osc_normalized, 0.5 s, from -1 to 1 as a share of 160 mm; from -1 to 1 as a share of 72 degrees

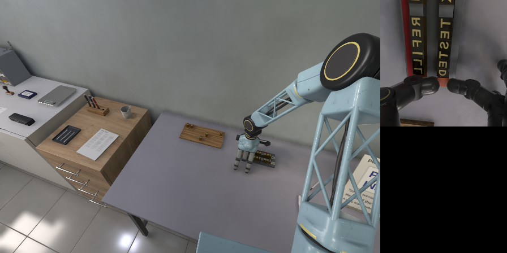R 680 80 782, 8 -2 -100, -99 7 -8, 10, tips 0 -19 158, 30 94 177, 0 15 160, -30 94 176. Camera 18 223 1645, 67 17 -72, 25 -97 0

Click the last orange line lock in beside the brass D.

[0.000, -0.001, 0.000, 0.003, 0.022, -0.001, 1.00, 0.000, 0.009, -0.004, 0.000, 0.000, 0.000, 0.000, -0.007, -0.003, 0.000, 0.006, -0.003]
